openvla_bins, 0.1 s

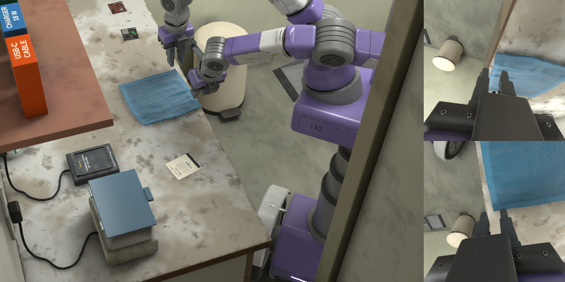R -108 -244 1946, -5 65 76, -89 32 -34, 22. L -36 -142 1850, -23 35 91, -88 33 -35, 21. Camera 2164, 4 -68 -74

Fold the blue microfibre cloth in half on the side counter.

128 133 134 128 127 126 61 127 133 134 128 126 126 58
